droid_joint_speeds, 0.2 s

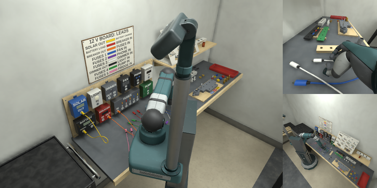R joints 94 70 86 -24 53, 52 -675 864, 46 -37 -81, -69 -73 -5, 11, tips 17 29 107, 17 66 108, 7 43 75. Torso joints 777. Base. Camera -70 752 1951, 20 -80 -57, -97 -24 0

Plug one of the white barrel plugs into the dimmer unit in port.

[0.05, 0.00, -0.07, 0.14, -0.11, 0.89, 0.000, 0.000, 0.000, 0.000, 0.000, 0.000, 0.000, 0.000, 0.000, 0.000, 0.000, 0.000, 0.00]
